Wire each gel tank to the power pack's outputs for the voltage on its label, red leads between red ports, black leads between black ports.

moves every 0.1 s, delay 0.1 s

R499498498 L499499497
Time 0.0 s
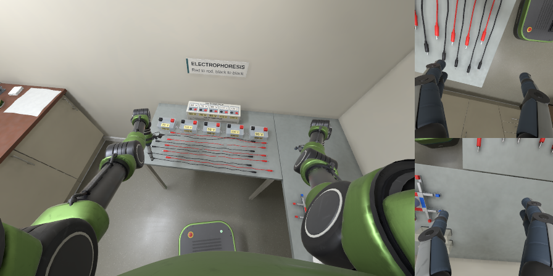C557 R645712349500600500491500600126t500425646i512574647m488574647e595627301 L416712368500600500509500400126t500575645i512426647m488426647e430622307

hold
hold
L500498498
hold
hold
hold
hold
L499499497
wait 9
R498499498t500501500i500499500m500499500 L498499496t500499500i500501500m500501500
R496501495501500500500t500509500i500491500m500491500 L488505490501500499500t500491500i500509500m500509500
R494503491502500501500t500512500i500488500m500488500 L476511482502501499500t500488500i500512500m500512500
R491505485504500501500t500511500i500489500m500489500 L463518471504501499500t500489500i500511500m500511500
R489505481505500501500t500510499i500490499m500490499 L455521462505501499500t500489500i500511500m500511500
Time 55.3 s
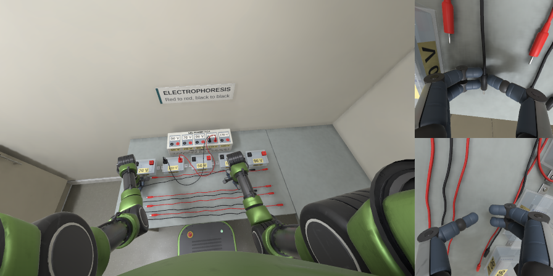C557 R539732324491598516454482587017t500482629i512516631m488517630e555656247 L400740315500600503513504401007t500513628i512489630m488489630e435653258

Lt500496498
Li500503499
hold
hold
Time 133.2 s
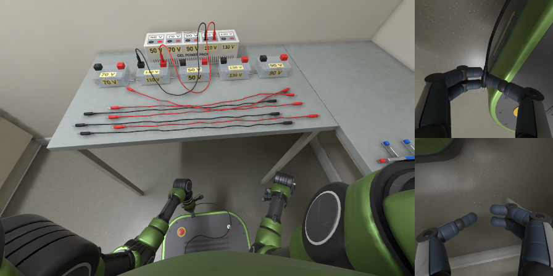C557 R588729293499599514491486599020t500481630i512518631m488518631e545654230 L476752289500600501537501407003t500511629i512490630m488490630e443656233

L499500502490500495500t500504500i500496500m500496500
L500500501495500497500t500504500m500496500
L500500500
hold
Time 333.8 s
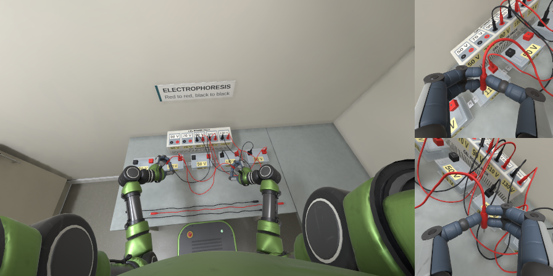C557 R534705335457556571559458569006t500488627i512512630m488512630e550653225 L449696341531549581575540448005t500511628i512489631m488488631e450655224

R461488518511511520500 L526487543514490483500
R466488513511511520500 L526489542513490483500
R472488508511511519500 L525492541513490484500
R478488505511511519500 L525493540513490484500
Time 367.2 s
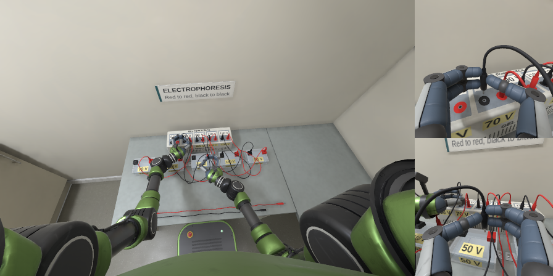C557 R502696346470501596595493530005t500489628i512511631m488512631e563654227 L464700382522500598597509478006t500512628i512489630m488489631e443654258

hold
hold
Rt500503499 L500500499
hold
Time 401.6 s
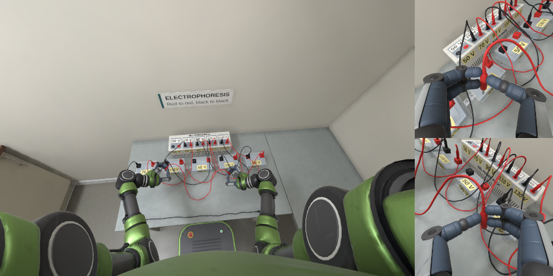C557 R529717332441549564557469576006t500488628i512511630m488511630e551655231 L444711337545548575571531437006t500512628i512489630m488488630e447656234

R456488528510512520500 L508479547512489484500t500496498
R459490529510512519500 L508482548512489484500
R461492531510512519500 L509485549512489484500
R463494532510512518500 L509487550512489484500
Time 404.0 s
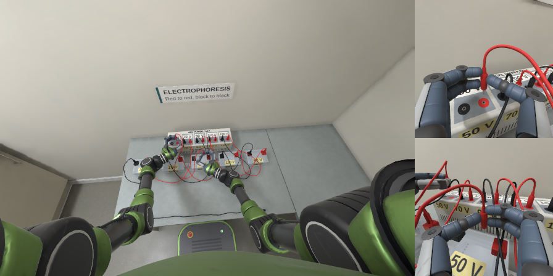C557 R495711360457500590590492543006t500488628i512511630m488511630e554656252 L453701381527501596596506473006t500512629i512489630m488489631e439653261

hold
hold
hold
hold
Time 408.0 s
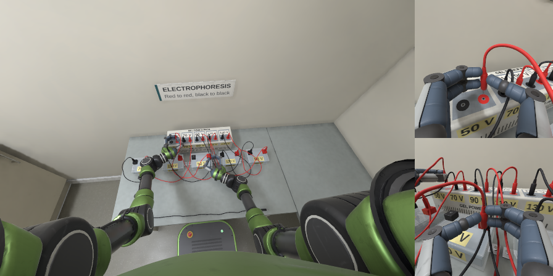C557 R506713354458500591590492542006t500488628i512511630m488511630e555656245 L453699381527501596596506473006t500512629i512489630m488489631e439653260

R519499500
R507497499
R493494499
R482492501
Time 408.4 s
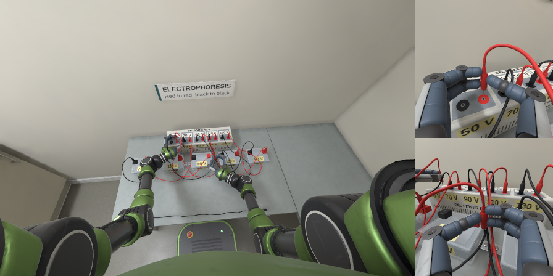C557 R511713354458500591590492542006t500488628i512511630m488511630e555656244 L453699381527501596596506473006t500512629i512489630m488489631e439653260

R478492504
R479494509
R482496514
R489498516
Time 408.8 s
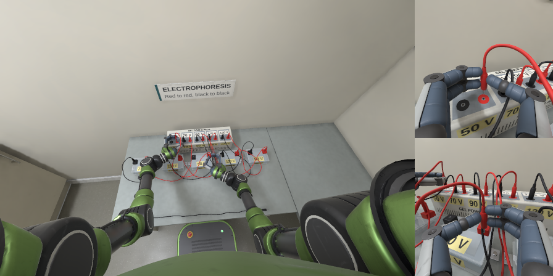C557 R504710356458500591590492542006t500488628i512511630m488511630e555656245 L453699381527501596596506473006t500512629i512489630m488489631e439653260

R496498516
R500499510
R501499505
hold
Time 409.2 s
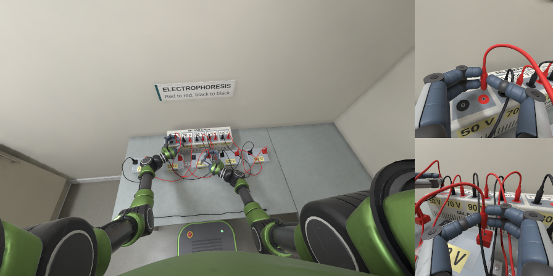C557 R503710361458500591590492542006t500488628i512511630m488511630e554656250 L453699381527501596596506473006t500512629i512489630m488489631e439653260

hold
hold
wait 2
R501502499 L501504500499500501500
R501504499499500501500 L501508500498500502500
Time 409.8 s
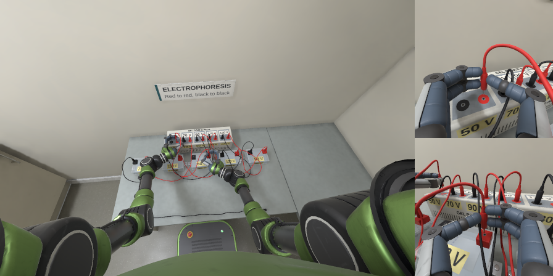C557 R503710361458500591590492542006t500488628i512511630m488511630e554656250 L453699381527501596596506473006t500512629i512489630m488489631e439653260

R501506499 L501510500
R501506499 L501509500
L500507499499500501500
L500505499498500501500
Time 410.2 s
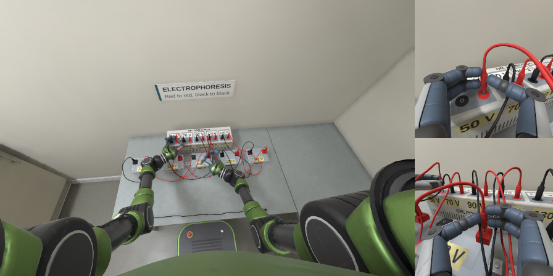C557 R503712361458500591590493542006t500488628i512511630m488511630e554656252 L454703381527503596596507473006t500512629i512489630m488489631e439653262

R500501499 L500503498497500501500
L500501497496500501500
L500501497496500501500t500497499i500503499m500503498
L499501497496500501500t500496498m500504498
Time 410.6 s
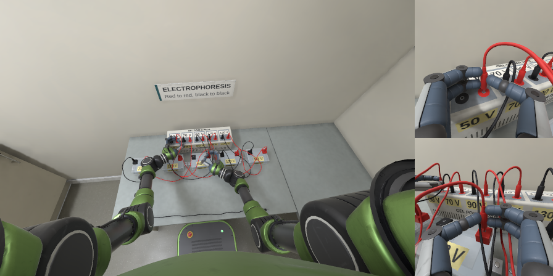C557 R503712361458500591590493542006t500488628i512511630m488511630e554656252 L454704381527507596596507473006t500512629i512489630m488489631e439653262

hold
L500501498i500504498
hold
hold
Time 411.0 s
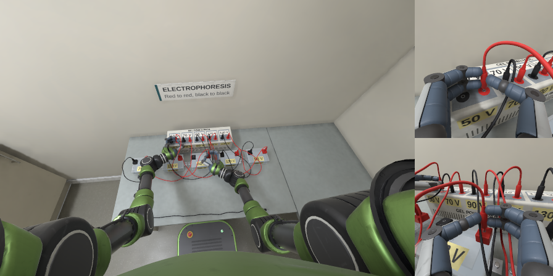C557 R503712361458500591590493542006t500488628i512511630m488511630e554656252 L453704381527510596596507472005t500512628i512489630m488490630e439653260

R500502499t500507496i500494497m500493497 L500502499t500493496i500507497m500506497
R501504499t500512492i500490494m500489494 L500504499t500487492i500511494m500510494
R501507498t500514490i500488493m500487493 L500506499t500485490i500513493m500512493
R501509498i500488493 L500508499t500486490i500513492
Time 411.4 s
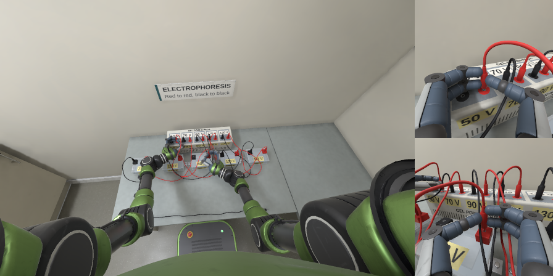C557 R503713361458500591590493542004t500489627i512510630m488510630e554656253 L453705381527510596596507472003t500510627i512490631m488490630e439653261

R500511498 L500510499m500513492
R500511499 L500511499
R500513498 L500513499
R500514498 L500512499
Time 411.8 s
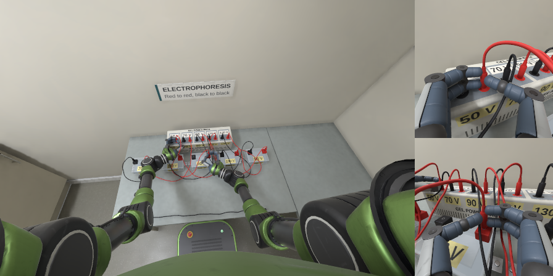C557 R502714362458499591590493542003t500490626i512510630m488510630e553656256 L453706382527509596596507473002t500509626i512489631m488490630e438653264

R501514498 L500512499
hold
hold
hold
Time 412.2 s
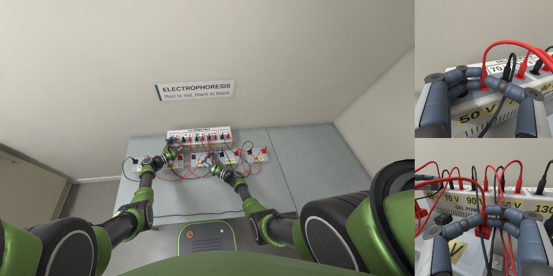C557 R502716363458499591590493542002t500491625i512510630m488510630e553656259 L453707383527509596596508473002t500509626i512489630m488490630e438652266

R500505499 L500506499
R500502499t500511494 L500503499t500488492
R500501499t500507497i500492495m500492495 L500502499t500492495i500509495m500508495
Rt500498501i500500498m500500498 Lt500501500i500501498m500500498
Rt500492504i500506500m500506500 Lt500508503i500495500m500494500
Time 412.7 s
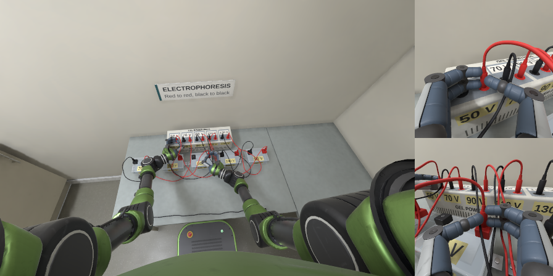C557 R503715362458500591590493542002t500491625i512510630m488510630e553656256 L453706382527510596596508473002t500509626i512489630m488490630e439653263

Rt500491504i500506500m500506500 L500502500t500509503i500494500m500493500
R500500500t500492504i500506501m500506501 Lt500509504i500494501m500493501
Rt500496502m500504501
Rt500499500i500501500m500501500 Lt500504502i500499500m500497501
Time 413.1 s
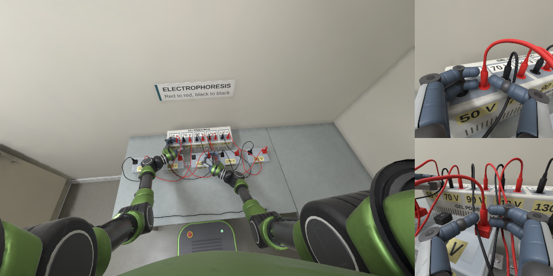C557 R503716361458501591590493542016t500483629i512516630m488516630e554656255 L453707381527511596596507473016t500517629i512484630m488485630e439653262

hold
Lt500501500
hold
Lt500499499
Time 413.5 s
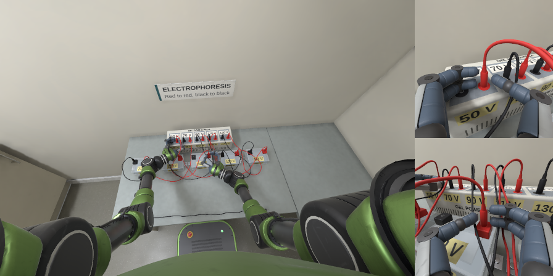C557 R503716361458500591590493542018t500482629i512517630m488517630e554656255 L453707381527510596596507473021t500520631i512483631m488482631e439653262

hold
Lt500498499m500501500
hold
R501499497 L500499497
R502498494 L499497493t500498500
R505496489 L497494488m500501500
R507493485 L496491484
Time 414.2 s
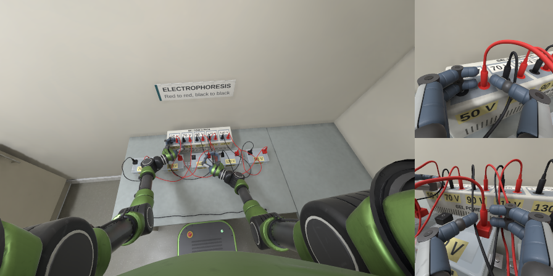C557 R503715360458501591590493542018t500482629i512517630m488517630e554656254 L453707380527511596596507473018t500518629i512483631m488483631e439653261

R507493485 L496491484
Lt500501500
R502498495
hold
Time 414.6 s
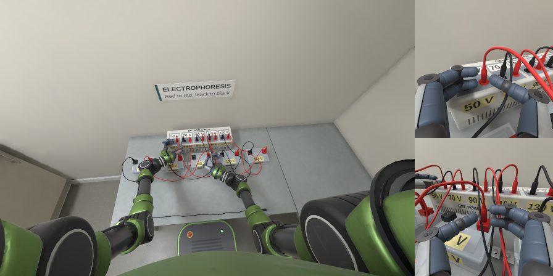C557 R505713356458500591590493542018t500482629i512517630m488517630e555656248 L452704376527510596596507472017t500517630i512483631m488483631e440654255

hold
hold
R500499499
R500498498
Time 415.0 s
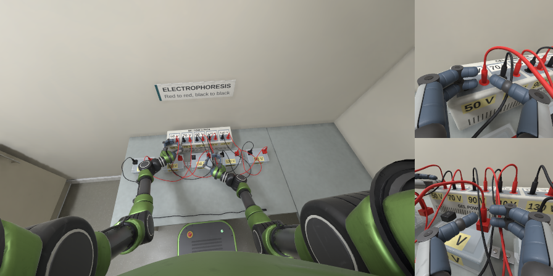C557 R505714356458500591590493542018t500482629i512517630m488517630e555656247 L452704376527510596596507473017t500518630i512483631m488483631e440654254

R500494499e500495501 L500494498e500495500
R500486499e500487501 L500486498e500487500
R500477500e500479500 L500476499e500479499
R500470499e500475498 L500470499e501475498
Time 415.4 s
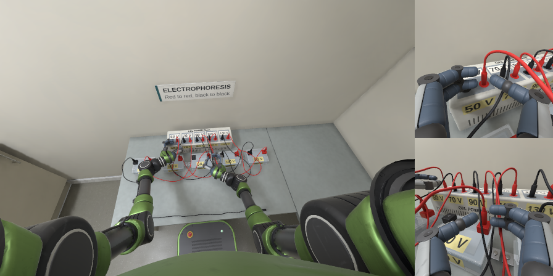C557 R505713356458500591590493542018t500482629i512517630m488517630e555657247 L452704375527510596596507473017t500518630i512483631m488483631e440655254

R501469499e500474497 L501468499e501474498
R501470498e500474499 L501470499e500474499
R501476499e499474504 L501476499e499473503
R500485499e499479507 L500485499e499478505
